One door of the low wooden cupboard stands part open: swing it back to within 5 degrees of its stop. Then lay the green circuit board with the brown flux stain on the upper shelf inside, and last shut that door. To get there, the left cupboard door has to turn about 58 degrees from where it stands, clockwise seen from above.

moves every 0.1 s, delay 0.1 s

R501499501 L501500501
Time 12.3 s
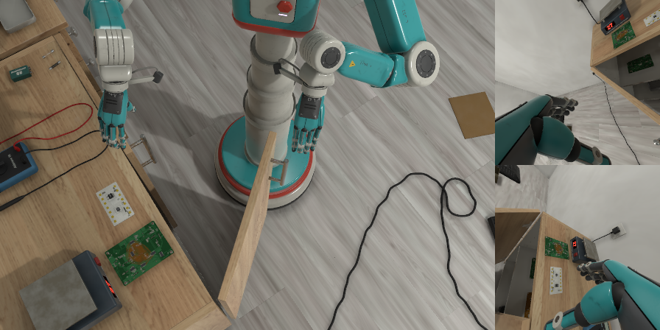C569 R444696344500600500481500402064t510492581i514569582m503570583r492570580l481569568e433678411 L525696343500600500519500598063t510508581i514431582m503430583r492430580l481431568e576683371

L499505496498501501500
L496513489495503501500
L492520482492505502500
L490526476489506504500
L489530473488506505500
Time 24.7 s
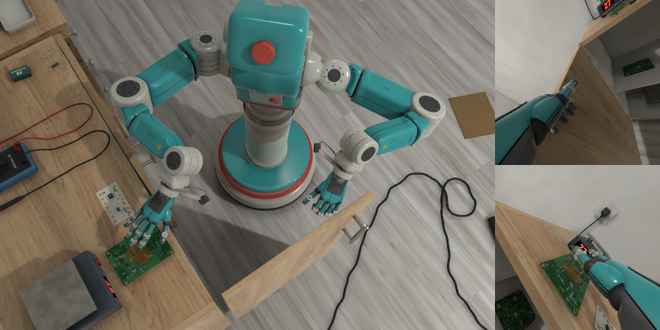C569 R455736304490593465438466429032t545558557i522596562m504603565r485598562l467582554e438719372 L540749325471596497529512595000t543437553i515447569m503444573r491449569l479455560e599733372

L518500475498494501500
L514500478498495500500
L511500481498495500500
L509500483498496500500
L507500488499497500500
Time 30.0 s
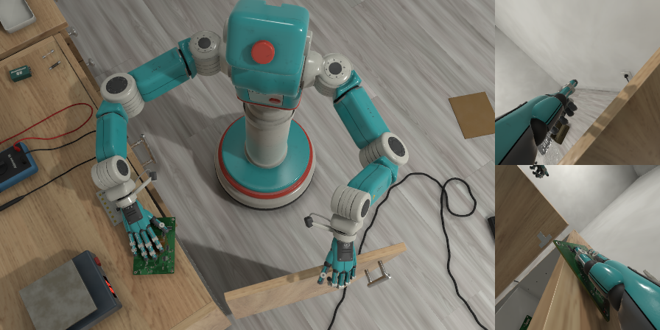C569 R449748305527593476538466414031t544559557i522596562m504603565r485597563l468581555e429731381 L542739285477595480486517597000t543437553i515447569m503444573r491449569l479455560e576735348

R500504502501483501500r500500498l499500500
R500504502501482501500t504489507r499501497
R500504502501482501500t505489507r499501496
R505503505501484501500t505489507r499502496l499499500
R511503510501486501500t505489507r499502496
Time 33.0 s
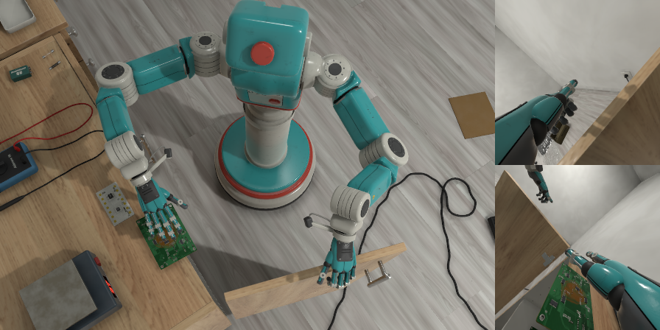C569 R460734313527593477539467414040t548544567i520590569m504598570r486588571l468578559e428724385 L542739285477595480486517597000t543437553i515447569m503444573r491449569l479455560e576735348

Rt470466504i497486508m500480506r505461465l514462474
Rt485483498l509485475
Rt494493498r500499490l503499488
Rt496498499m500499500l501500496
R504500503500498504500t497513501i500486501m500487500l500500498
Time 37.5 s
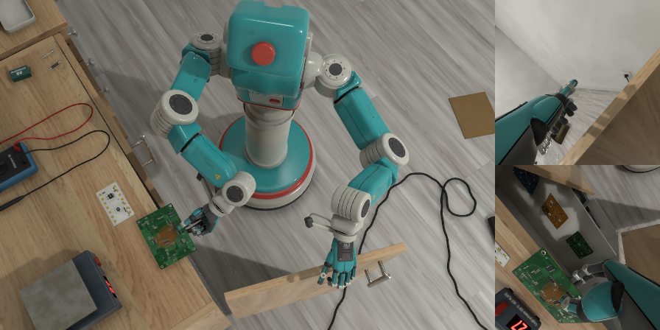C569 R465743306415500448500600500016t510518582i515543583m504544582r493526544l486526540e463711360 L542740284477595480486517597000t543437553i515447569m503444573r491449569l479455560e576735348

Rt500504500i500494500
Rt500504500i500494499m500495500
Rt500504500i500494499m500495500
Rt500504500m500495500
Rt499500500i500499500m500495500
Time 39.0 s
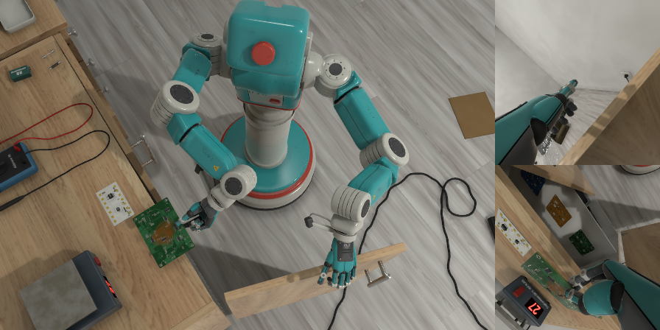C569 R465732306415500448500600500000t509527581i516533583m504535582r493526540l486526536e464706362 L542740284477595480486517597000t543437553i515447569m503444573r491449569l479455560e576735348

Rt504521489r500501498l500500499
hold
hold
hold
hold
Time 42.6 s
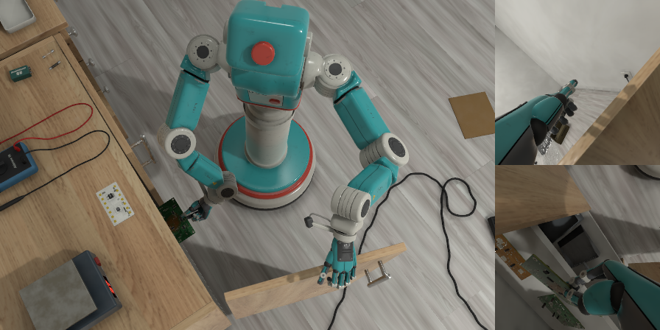C569 R455817333416500446500600500000t510526582i516532583m505534582r494528537l486527534e456759368 L542739284477595480486517597000t543437553i515447569m503444573r491449569l479455560e576735348

hold
hold
R500498500
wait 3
R492505496
R484511490
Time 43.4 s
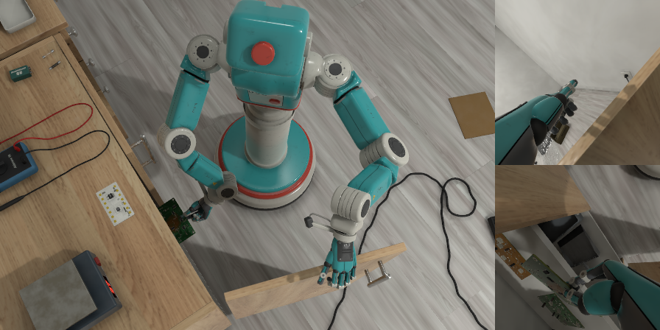C569 R455816332416500446500600500000t510526582i516532583m505534582r494528537l486527534e456759368 L542739284477595480486517597000t543437553i515447569m503444573r491449569l479455560e576735348

R479516488500499500500
R480517488
R486516492
R493514497
R498513500t506522488
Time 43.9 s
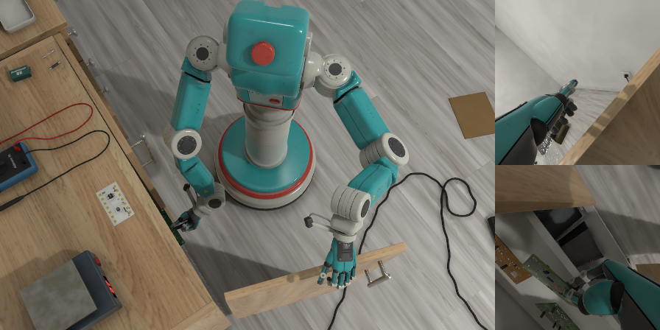C569 R446825326416500445500600500000t510526582i516532583m505534582r494528537l486527534e460764370 L542739284477595480486517597000t543437553i515447569m503444573r491449569l479455560e576735348

R500510501
R500505501
Rt503517492i496489495m498493496
R500499502t501506498i499496499m499498499
Rt499499500i500501500m501501500
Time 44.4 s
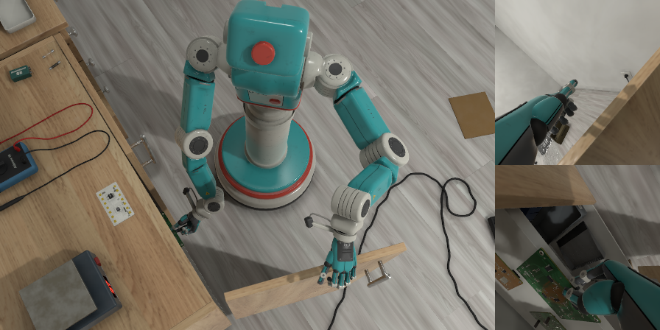C569 R446829326416500445500600499000t512526582i516533583m504533582r494528537l486527534e466768372 L542739285477595480486517597000t543437553i515447569m503444573r491449569l479455560e576735348

Rt500497500i500503500m502503500
Rt500496500i500506501m501505500
Rt499492500i500512500m500509501r500500502l500499502
Ri500509500r500499502
Rt499497500i499505499r500499505l500499504
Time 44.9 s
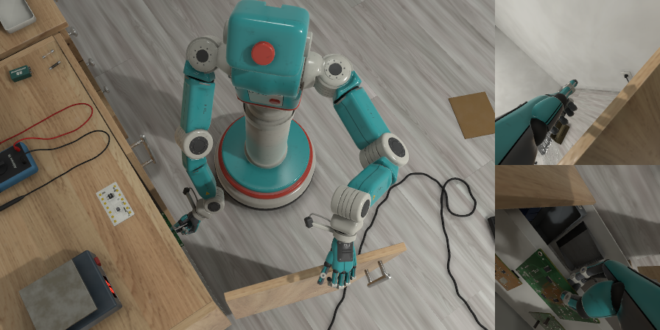C569 R446830326416500445500600500009t511520582i517539584m505539582r494528537l486527534e466768372 L542740284477595480486517597000t543437553i515447569m503444573r491449569l479455560e576735348

Rm499502500r500500503
Rt499501500r500500502
Rr500500502l501500502
Rr500499502
Ri500499500r500500501
Rr500500501
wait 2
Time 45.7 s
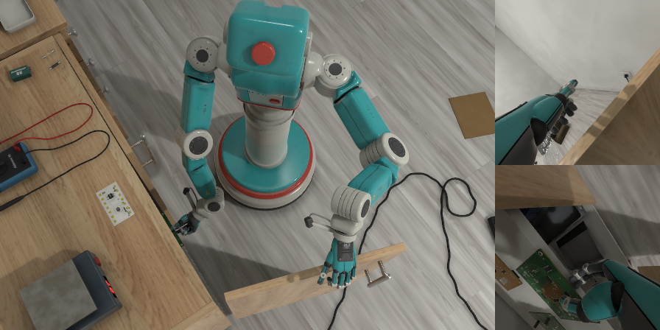C569 R446829326416500445500600500016t510518582i516543583m504544582r494527543l486526539e466768372 L542739284477595480486517597000t543437553i515447569m503444573r491449569l479455560e576735348

hold
hold
R499498503
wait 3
R509496508501500500500e495501502
R515493513e491500503
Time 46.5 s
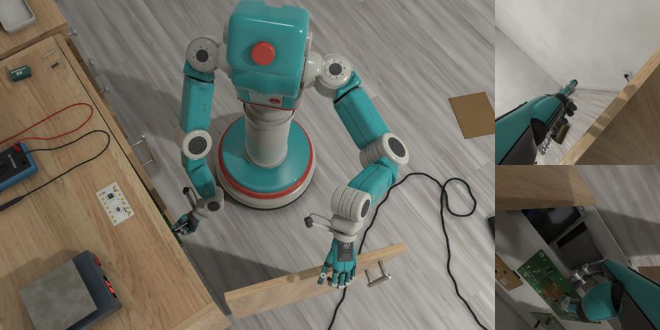C569 R445829326416500445500600500016t510518582i516543583m504544582r494527543l486526539e465768372 L542739284477595480486517597000t543437553i515447569m503444573r491449569l479455560e576735348

R508490508e491498501
R497490500e493496499
R492493496e495497498
R490496496
R490497495
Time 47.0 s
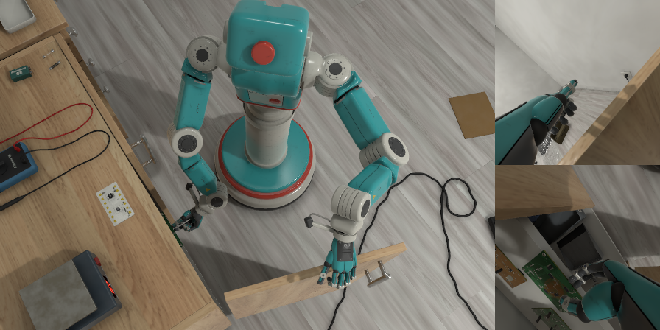C569 R448826328416500445500600501016t510518582i516543583m504544582r494527543l486526539e460766372 L542740284477595480486517597000t543437553i515447569m503444573r491449569l479455560e576735348

R492496496
R503495503
R515493511
R519492514
R517492513
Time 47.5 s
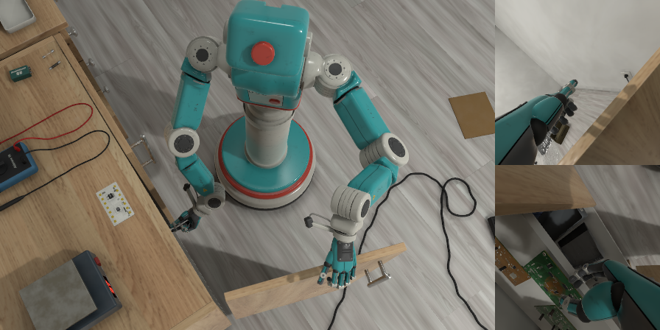C569 R448824328416500445500600501016t510518582i516543583m504544582r494527543l486526539e458765372 L542739284477595480486517597000t543437553i515447569m503444573r491449569l479455560e576735348

R511495508
R505497504
hold
R500499502
hold
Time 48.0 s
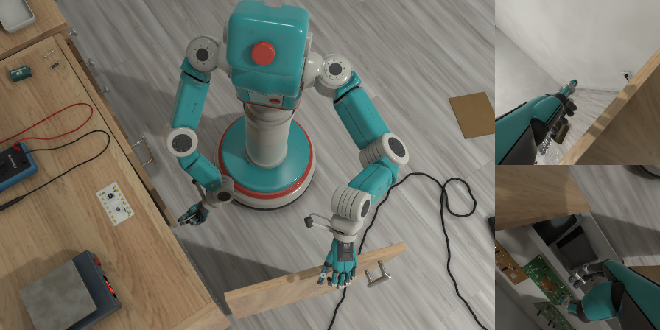C569 R453822331416500445500600501016t510518582i516543583m504544582r494527543l486526539e457765372 L542739284477595480486517597000t543437553i515447569m503444573r491449569l479455560e576735348

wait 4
R499499500
hold
hold
hold
R507486502t500488500i500512500m500512500
R514472503t500478500i500522500m500522500
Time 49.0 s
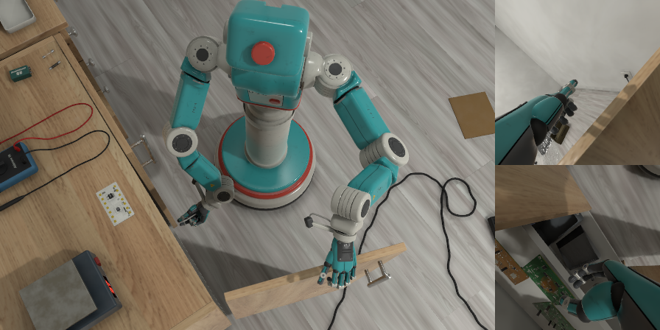C569 R453822331416500445500600501017t510517582i516544583m504545583r494527543l486526539e457765372 L542740284477595480486517597000t543437553i515447569m503444573r491449569l479455560e576735348

R518460503m500519500
R521454504499499500500e493479489
R523452504
R522451504500499501500i500501500
R522451503
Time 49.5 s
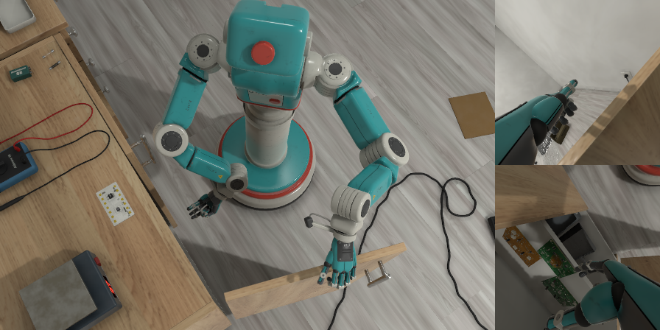C569 R464800333417500444500600500060t510496582i516565583m504566583r494527543l486526539e453756367 L542739284477595480486517597000t543437553i515447569m503444573r491449569l479455560e576735348

R521450503500499500500e505477487
R517449502e505464484
R512448502499499500500e508451483 L499501502
R506447501e505448489 L499511501501499501500
R501447500e500449497 L498521500
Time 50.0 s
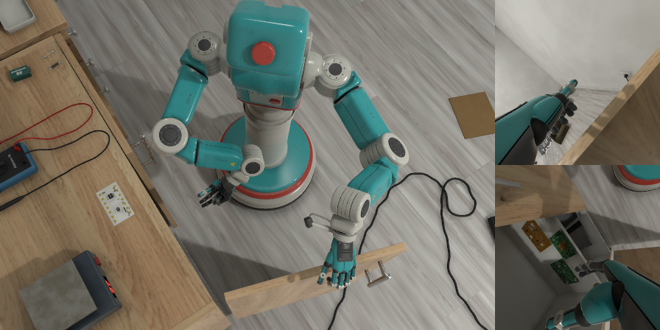C569 R472776333418500443500600500060t510496582i516566583m504566583r494527543l486526539e455739360 L542740284477595480486517597000t543437553i515447569m503444573r491449569l479455560e576735348

R498447500500499500500e499448503 L497522506
R496446500e498446510 L495517514500501500500
R495446499e499447516 L493509525500504500500
R495446499500499500500e501450521 L490502533501507500500
R495446500e500458523 L486500539502510500500
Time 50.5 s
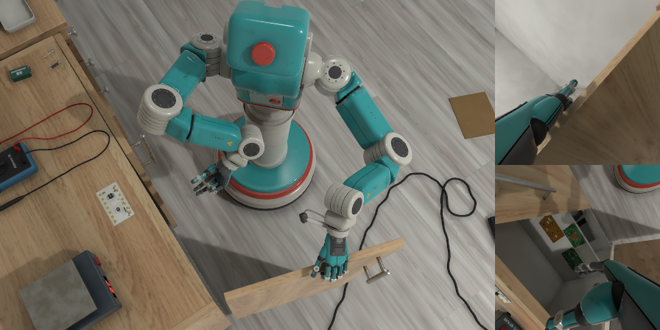C569 R471745332419500442500600500060t510496582i516566583m504566583r494527544l486526539e455711363 L540749291475595482489516598000t543437553i515445569m503444573r491449569l479453561e580740351

R494445499e498470521 L483498542502512500500
R493446498499499500500e496479519 L478499542503514500500i500502500
R490449497 L474499542503515500500
R478457495 L469499540503515499500i500502500
R465467491500499500500 L465499537502515499500
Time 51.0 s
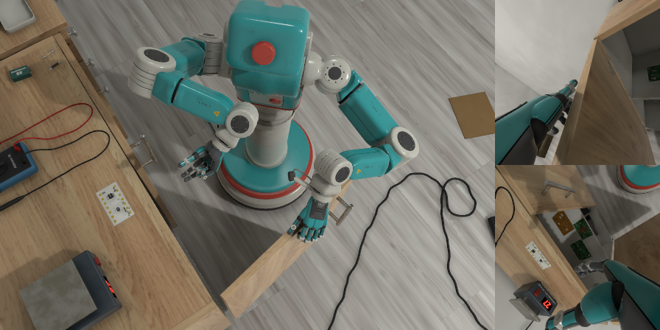C569 R467718331420500440500600500060t510496582i516566583m504566583r494527544l486526539e453695375 L529749312472596492512512599000t543437553i515447569m503444573r491449569l479455560e584741354

R455481488 L461499533502515499500i500501500e480500486
R450492487500499501500 L458498529502515500500
R449497487500498501500 L457499523502515500500
R450498487 L457499518501514500500i500499500
R458499490 L458499513500513500500
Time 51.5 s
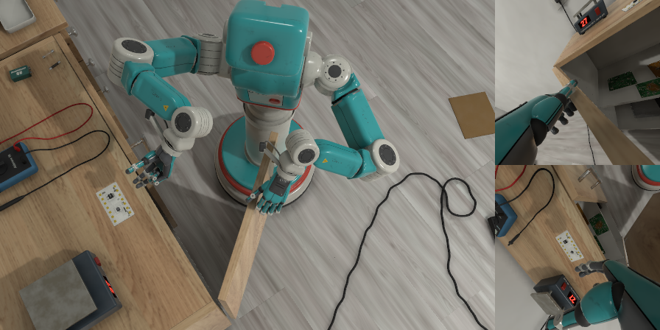C569 R443711323421500438500600500060t510496582i516566583m504566583r494527544l486526539e441698382 L507749327473596503538508592000t543437553i515448569m503444573r491449569l479455560e573741347

R468499493499499500500 L460499509500512500500
R483499497 L463499505500511500500
L465499501500510500500
L467500498500510500500
L469500497500509501500
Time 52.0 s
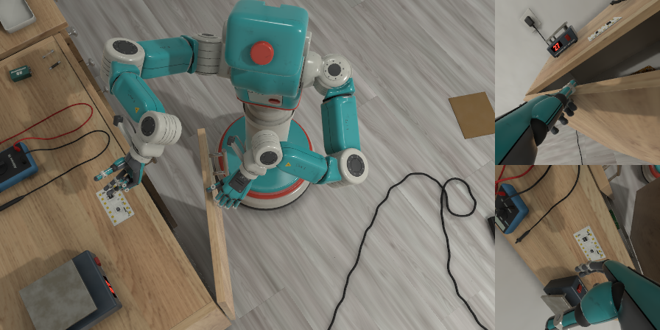C569 R432710320422500437500600499060t510496582i516566583m504566583r494527544l486526539e436702385 L487748330475596508556508582000t543437553i515447569m503444573r491449569l479455560e555741342

L472499495500508501500
R501499501 L475499494500507500500
L478499493500507500500
L481499493500506501500
L485499493500505501500
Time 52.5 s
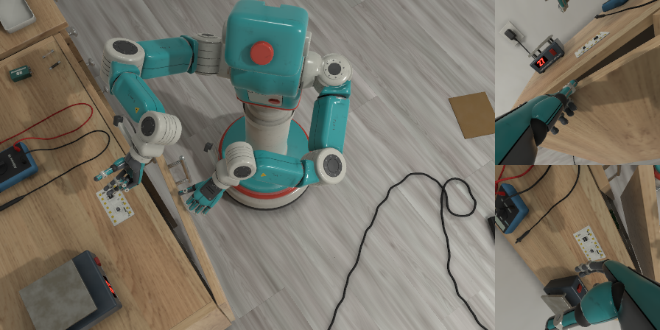C569 R432710320422500437500600499060t510496582i516566583m504566583r494527544l486526539e436702385 L473748326476596512567507573000t543437553i515447569m503444573r491449569l479455560e543739342

L487500494499504500500
L489500495499504500500
L491499496500503500500
L495499498500502501500
hold
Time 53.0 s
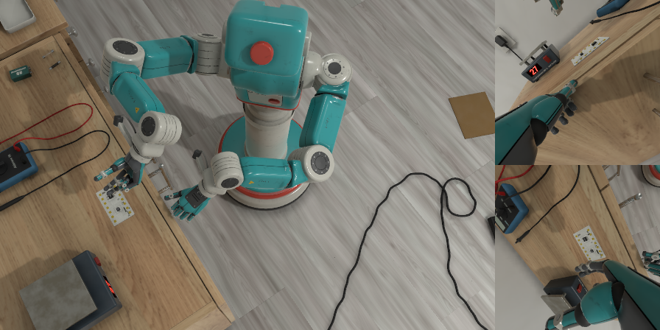C569 R432710320422500437500600499060t510496582i516566583m504566583r494527544l486526539e436702385 L466748323477596514572508569000t543437553i515447569m503446573r491449569l479455560e536737343

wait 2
Lm500497500
R501500501
Lm500496501
hold
R501500501
Lm501496500
Lm501495500
hold
L506496505
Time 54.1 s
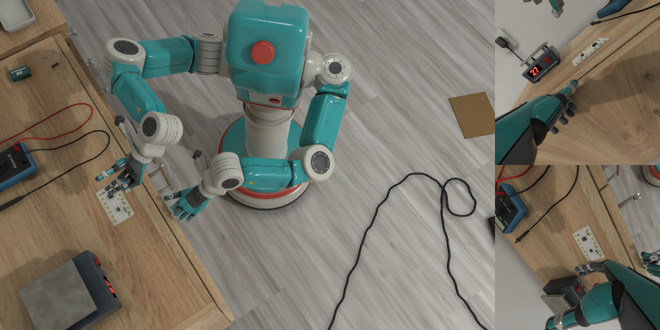C569 R432711320422500437500600499060t510496582i516566583m504566583r494527544l486526539e436702384 L466749323476596513572509568000t543437553i515447569m503446574r491449569l479455560e536737343

L517490512
L527481518m500500499
L533471522m499503500e524489495
L532469521e522485496
R501499501 L526474518
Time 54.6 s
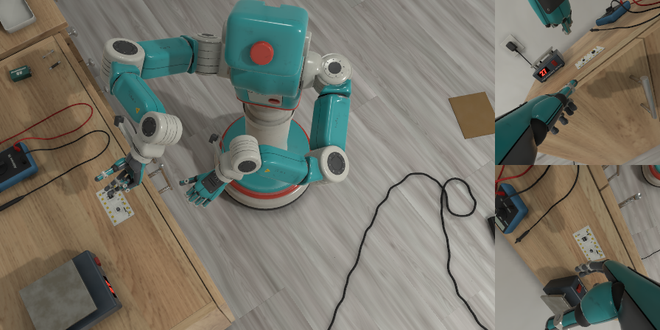C569 R432711320422500437500600499060t510496582i516566583m504566583r494527544l486526539e436702385 L477739330476596513573509568000t543437553i515447569m503443573r491449569l479455560e544735341

L517483512
L508492505
L502497502
hold
hold
hold
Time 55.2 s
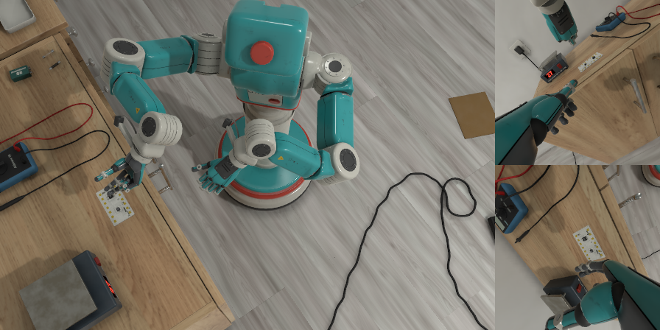C569 R432711320422500437500600499060t510496582i516566583m504566583r494527544l486526539e436702385 L482734334476596514573508568000t543437553i515447569m503444574r491449569l479455560e548731341

hold
L502500501
hold
L502499500
hold
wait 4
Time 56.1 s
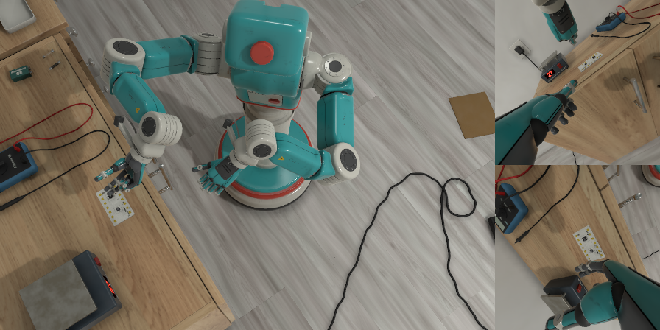C569 R432711320422500437500600499060t510496582i516566583m504566583r494527544l486526539e436702385 L483734334476596514573508568000t543437553i515447569m503444574r491449569l479455560e549731341

hold
hold
hold
hold
hold
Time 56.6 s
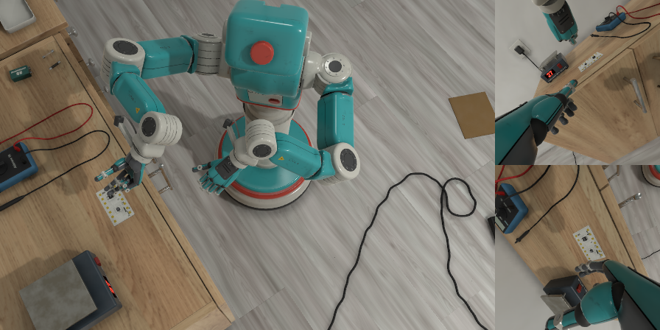C569 R432711320422500437500600499060t510496582i516566583m504566583r494527544l486526539e436702385 L483734334476596514573508568000t543437553i515447569m503444574r491449569l479455560e549731341

done
